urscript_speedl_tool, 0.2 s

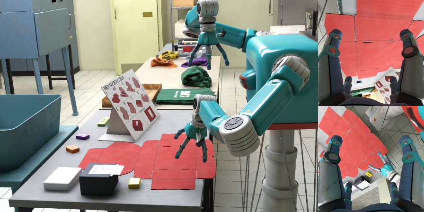R 180 314 1657, 0 100 0, -8 0 -100, 126, tips 0 -73 123, 72 0 123, 0 72 123, -72 0 123. L 91 603 1505, -23 89 38, -69 12 -71, 126, tips 0 73 123, 73 0 123, 0 -73 123, -73 0 123. Base. Camera 714, -1 28 96, 100 4 0

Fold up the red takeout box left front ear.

speedl(in_tool([0.000, 0.000, 0.000, 0.00, 0.00, 0.00]), a=5) # right
rq_move(0) # right
set_thumb([0.000, 0.000, 0.000]) # right
set_index([0.000, 0.000, 0.000]) # right
set_middle([0.000, 0.000, 0.000]) # right
set_ring([0.000, 0.000, 0.000]) # right
speedl(in_tool([0.119, -0.004, -0.005, -0.07, 0.66, 0.11]), a=5) # left
rq_move(0) # left
set_thumb([0.000, 0.000, 0.000]) # left
set_index([0.000, 0.000, 0.000]) # left
set_middle([0.000, 0.000, 0.000]) # left
set_ring([0.000, 0.000, 0.000]) # left
set_base([0.000, 0.000, 0.00])
